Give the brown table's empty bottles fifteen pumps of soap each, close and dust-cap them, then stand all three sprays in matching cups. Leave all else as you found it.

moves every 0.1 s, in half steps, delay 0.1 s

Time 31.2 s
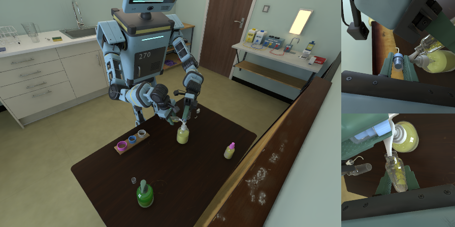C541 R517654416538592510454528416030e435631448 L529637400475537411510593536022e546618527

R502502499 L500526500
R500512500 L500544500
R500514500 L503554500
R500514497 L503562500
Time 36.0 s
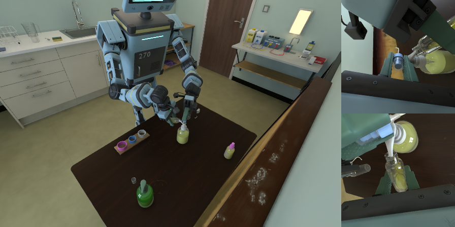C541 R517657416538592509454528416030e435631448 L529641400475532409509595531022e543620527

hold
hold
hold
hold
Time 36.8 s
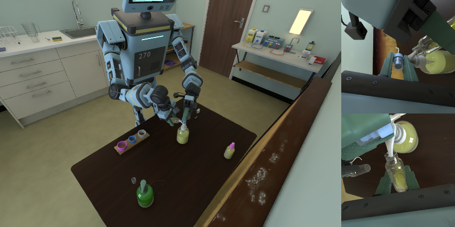C541 R517657416538592509454528416030e435631448 L529641400475532409509595531022e543620527

R502496493 L503536500e505490496
R502490493 L503512500
R502484493 L502488499
R499488496 L500480500
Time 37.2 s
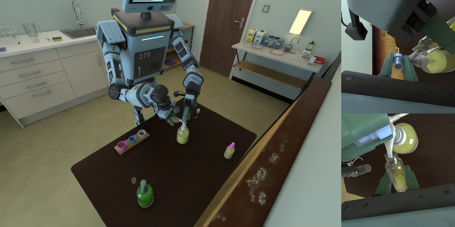C541 R517654415538592510454528416030e435630448 L529638400475536410510593535022e546618527

R499496498 L500502500
R499508498 L501530502
R500516500 L501546502
R502518499 L501558502
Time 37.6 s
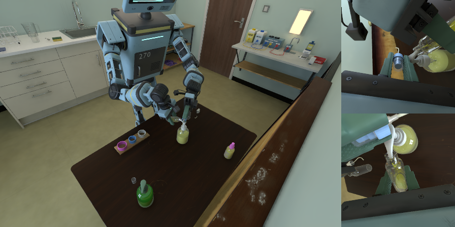C541 R517654415538592510454528416030e435630448 L529638400475536410510593535022e545618526

R502516499 L501564502
R502512499 L501566502
R502502499 L501540502
R502492496 L501514502
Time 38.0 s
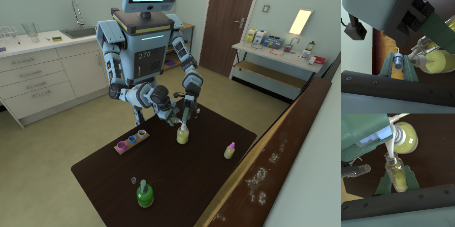C541 R517656415538592510454528416030e435630448 L529641401475534409510594533022e544619527

R501486494 L500490500
R500488497 L500480500
R500496500 L500502500e506490498
R500508500 L501528502
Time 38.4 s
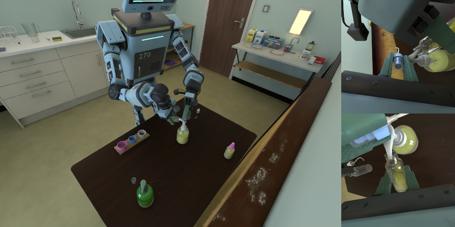C541 R517653415538592509454528416030e435630447 L529637400475538411510593536022e546617526

R500516500 L501546502
R499516498 L501556502
R499516498 L501564502
R500512497 L501564502
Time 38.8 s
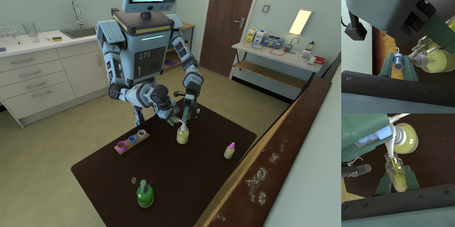C541 R517656415538592510454528416030e435630448 L529641400475534410510594533022e544619527

R502500496 L501540502
R502490496 L502514499
R502486496 L500490500
R500488497 L500480500
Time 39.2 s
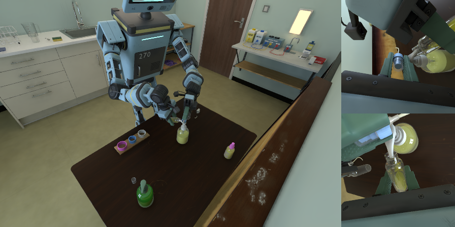C541 R517655415538592509454528416030e435630447 L529638400475536410510593535022e545618527

R500496497 L500502500
R500506500 L501528502
R500514500 L501544502
R502516499 L501556502
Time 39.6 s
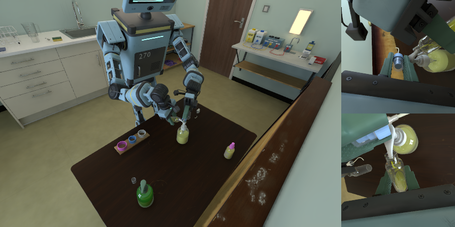C541 R517655415538592510454528416030e435630447 L529639400475536410510593535022e545618527

R500514497 L500564500
R500510497 L501564502
R502500496 L501540502e500498497
R502492496e506502501 L501514502e512490496
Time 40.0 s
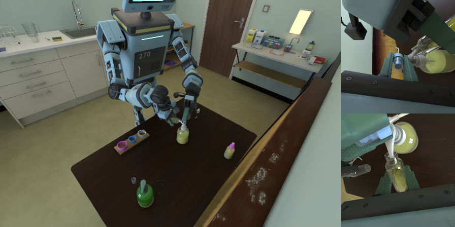C541 R517656415538592510454528416030e435630448 L529641401475534409510594532022e544619527

R502484496 L500490500
R500486497 L500480500
R500494497 L500500500
R499506498 L500528500
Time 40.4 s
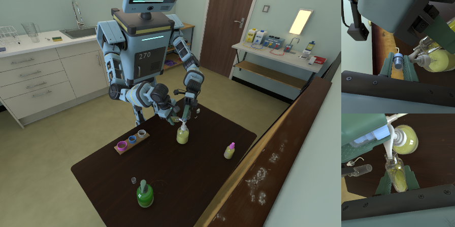C541 R517653415538592509454528416030e436630448 L529637400475538411510593536022e546617526

R500514500 L501544502
R500516500 L501556502
R500516497 L501564502
R500512497 L501568502
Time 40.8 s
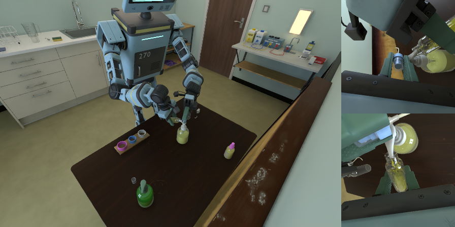C541 R517656415538592510454528416030e435630448 L529641400475534409510594533022e544619527

L500564500
hold
L502562499
R502504493
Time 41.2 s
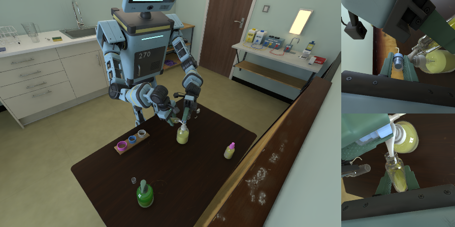C541 R517657416538592509454528416030e435631448 L529641401475533409509595531022e543619527

hold
hold
hold
hold
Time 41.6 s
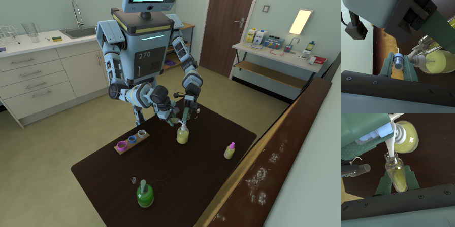C541 R517657416538592509454528416030e435631448 L529641400475532409509595531022e543619527

hold
hold
hold
hold
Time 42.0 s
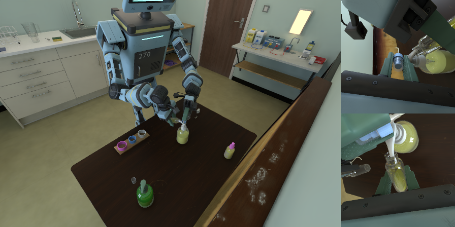C541 R517657416538592509454528416030e435631448 L529641400475532409509595531022e543619527

hold
R502496493 L501536502
R502488493 L501512502
R502484493 L500488500
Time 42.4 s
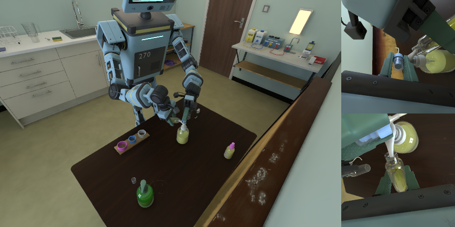C541 R517655415538592510454528416030e435631448 L529640400475535410509594533022e545619527

R500486497 L500480500
R500496500 L500502500e505488496
R500508500 L500528500
R500516500 L501546502
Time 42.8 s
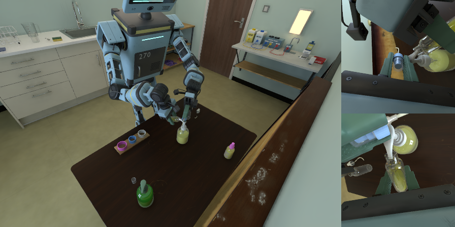C541 R517654415538592510454528416030e435630447 L529638400475537410510593536022e546617526

R500518500 L501556502
R502516499 L501566502
R500512497 L501566502
R502502496 L501542502
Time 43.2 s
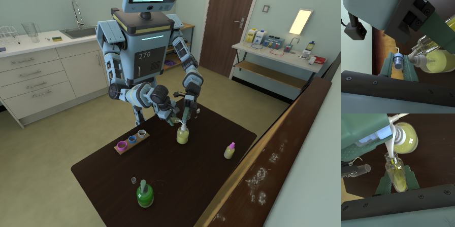C541 R517656415538592510454528416030e435630448 L529641400475534409510594532022e544619527

R502492496 L501514502
R502486496 L500490500
R500486497 L500482500
R500496497 L500502500
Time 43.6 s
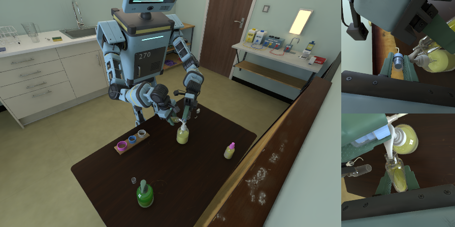C541 R517654415538592509454528416030e435630447 L529637400475537411510593536022e546617526

R500506500 L500528500
R500514500 L501546502
R500516500 L501556502
R500516500 L501566502
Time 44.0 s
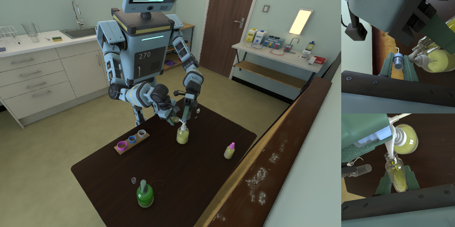C541 R517655415538592510454528416030e435630448 L529640400475535410510594534022e544618527

R502512499 L501566502
R502500496 L501540502e500498497
R502490496 L500514500
R502484496 L500490500
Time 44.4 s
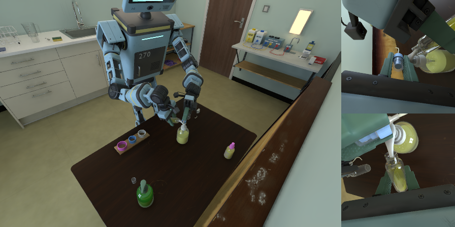C541 R517655415538592510454528416030e435630448 L529640400475535410510594533022e545618527

R500488497 L500480500
R500496497 L500502500
R500506500 L500528500
R500514500e503508508 L501546502
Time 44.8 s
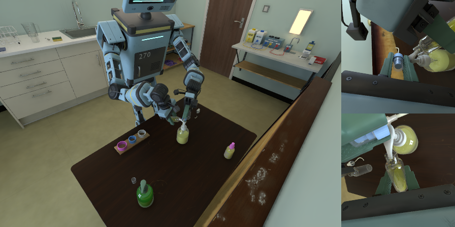C541 R517654415538592510454528416030e435630447 L529638400475537410510593536022e546617526

R502516499 L501556502
R500516497 L501564502
R500510497 L500564500
R500500497 L500540500
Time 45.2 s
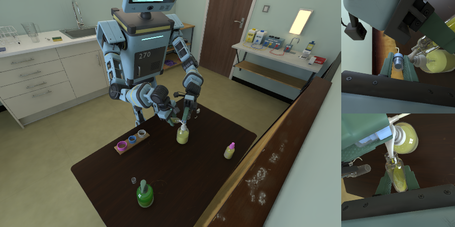C541 R517656415538592510454528416030e435631448 L529641400475534409509594532022e544619527

R502490496 L501514502
R504484495 L500490500
R500486497 L500480500
R499496498 L500502500
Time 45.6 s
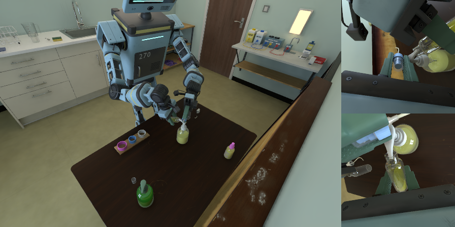C541 R518654415538592510454528416030e435630448 L529637400475537411510593536022e546617526

R499506498 L500528500e496498498
R500514500 L501544502
R502516499 L501556502
R500514497 L500564500
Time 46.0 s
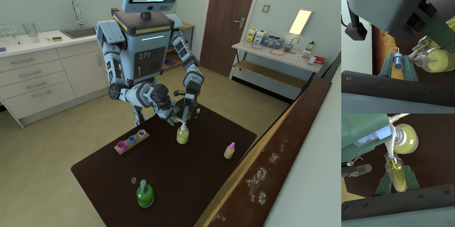C541 R517655415538592510454528416030e435630448 L529640400475535410510594534022e545617527

R500510497 L500568500
L501564502
R503506498 L501564502
hold
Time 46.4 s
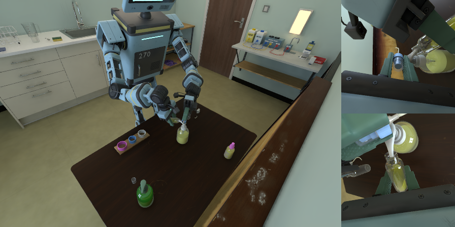C541 R517657416538592509454528416030e435631448 L529641401475532409509595531022e544619527

hold
R501502492
hold
hold
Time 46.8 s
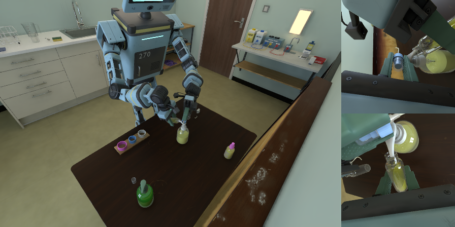C541 R517657416538592509454528416030e435631448 L529641401475532409509595531022e544619527

hold
hold
hold
hold
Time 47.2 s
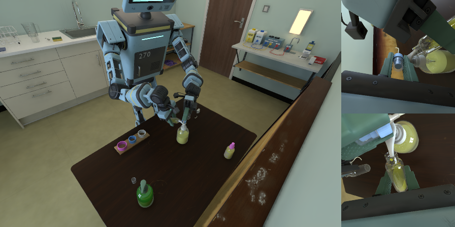C541 R517657416538592509454528416030e435631448 L529641400475532409509595531022e544619527

R502502493
R502498493 L500548500
R502492493 L500526500
R502486493 L500500500
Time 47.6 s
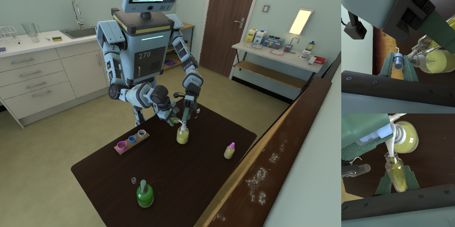C541 R517656415538592510454528416030e435631448 L529641400475534409509594533022e545618527

R502482496 L500480500
L500490500
R500502500 L500516500
R500512500 L498538501
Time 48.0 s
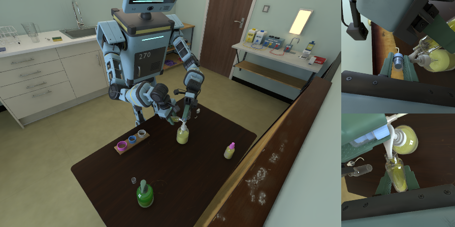C541 R517653415538592509454528416030e435630447 L529637400475537411510593536022e546616526

R500518500 L500554503
R502516499 L501562502
R500514497 L501568502
R500506497 L501556502
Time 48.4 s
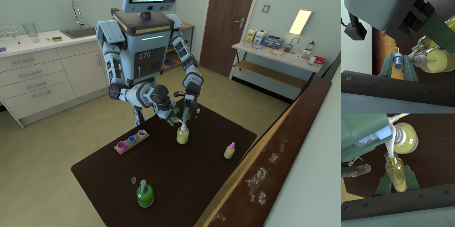C541 R517656415537592510453528416030e435630448 L529641400475534409510594532022e544619527

R502496496 L501528502
R502488496 L500502500e515484497
R502484496 L500482500
L500490500
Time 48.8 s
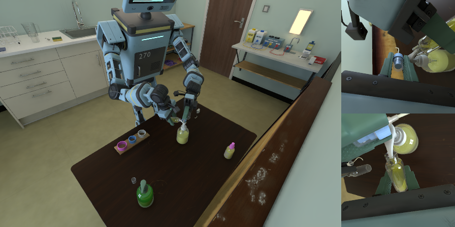C541 R517654415538592509454528416030e435630447 L529637400475537410510593535022e547616527

R500504500 L500518500
R498512501 L500538500
R500516500 L500552503
R502516499 L501562502
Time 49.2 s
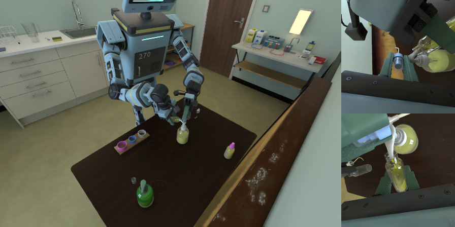C541 R517655415538592510454528416030e435630448 L529639400475536410510593534022e546617527

R500514497 L500568500
R500506497 L500554500
R502494496 L501528502
R502488496 L500502500
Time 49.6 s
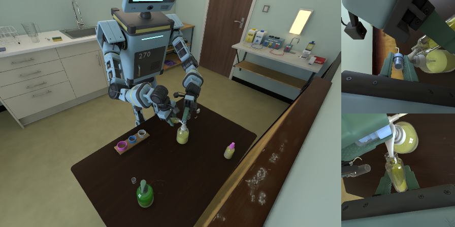C541 R517656415538592510454528416030e435630448 L529640401475534409510594533022e545618527

R502484496 L500482500
R500488497 L500480500
L500490500
hold
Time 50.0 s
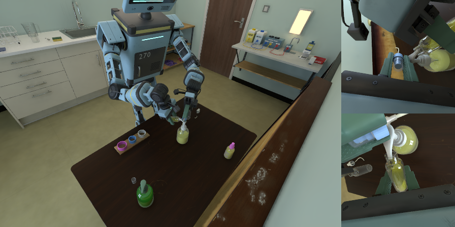C541 R517653415538592509454528416030e435629447 L530636400475538411510592537023e547616526

L498500501
hold
hold
hold
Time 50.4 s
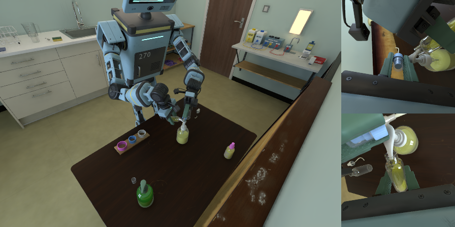C541 R517653415538592509454528416030e435629447 L529636400475538411510592537023e547616526

hold
R498504504 L500506500
R499506508e503510508
hold
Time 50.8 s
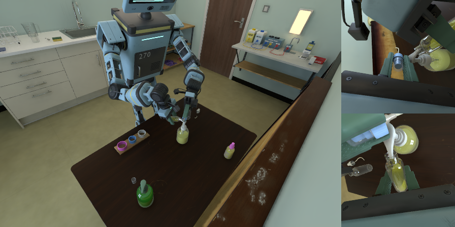C541 R517653415538592510454528416030e435630448 L529636400475538411510592537023e547616526

hold
L501502502
hold
hold
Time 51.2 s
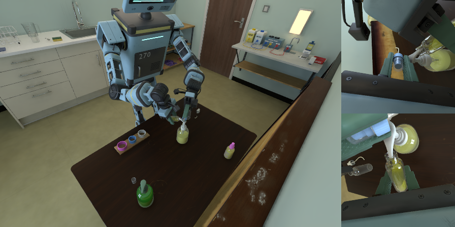C541 R517654416538592510454528416030e435630448 L530636401475538411510592537023e547616527

hold
hold
hold
hold
